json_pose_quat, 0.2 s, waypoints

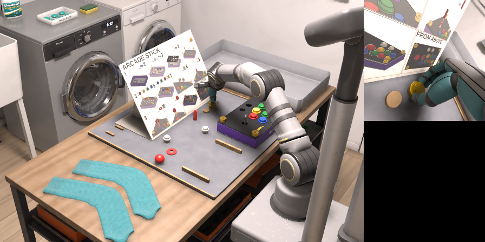R 580 -303 40, 0 0 -100, 56 -83 0, 22, tips 12 22 105, 18 56 106, 3 57 105. Base. Camera -305 1063 1023, 50 -66 -55, -79 -61 1
{"arm": {"position": [0.580, -0.303, 0.040], "rotation": [0.002, 0.955, 0.295, -0.001], "gripper": 0.022, "thumb": [0.012, 0.022, 0.105], "index": [0.018, 0.056, 0.106], "middle": [0.003, 0.057, 0.105]}, "base": [0.000, 0.000, 0.000]}

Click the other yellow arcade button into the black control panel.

{"arm": {"position": [0.580, -0.303, 0.039], "gripper": 0.007, "thumb": [0.012, 0.023, 0.105], "index": [0.018, 0.054, 0.105], "middle": [0.003, 0.053, 0.105]}}
